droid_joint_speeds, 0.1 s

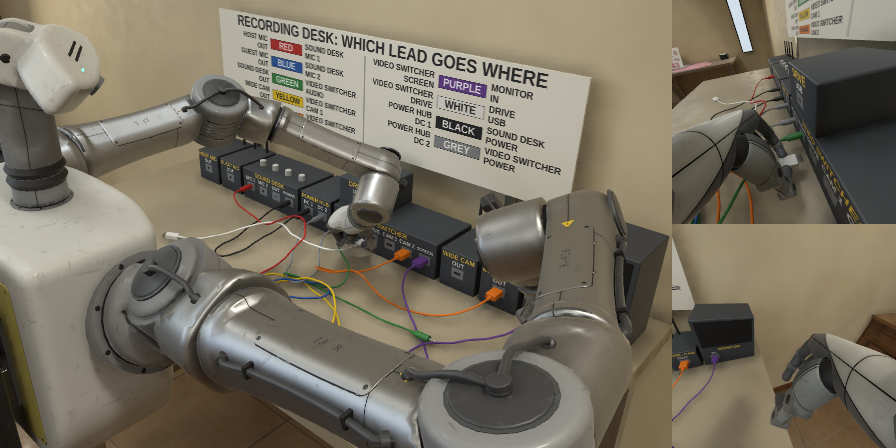R joints 124 119 -120 122 -106 55 -99, 500 -444 1092, 27 33 -91, 77 -64 0, 10, tips 17 32 122, 18 69 124, 7 47 80, -11 43 71. L joints 95 22 -106 59 -106 88 -19, 747 101 899, 42 3 -91, 7 -100 0, 3, tips 17 -37 122, 19 -63 123, 7 -49 67, -11 -46 60. Torso joints 702. Base. Camera -237 -737 1609, 65 60 -45, 68 -73 0

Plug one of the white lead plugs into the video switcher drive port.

[0.00, 0.00, 0.00, 0.00, 0.00, 0.00, 0.00, 0.91, 0.000, 0.000, 0.000, 0.000, 0.000, 0.000, 0.000, 0.000, 0.000, 0.000, 0.000, 0.000, 0.00, -0.01, 0.00, -0.03, 0.00, 0.00, -0.02, 1.00, 0.000, 0.050, 0.020, -0.010, -0.050, 0.030, 0.000, 0.000, 0.000, 0.000, -0.013, 0.002, 0.000, 0.000, 0.000, 0.00]
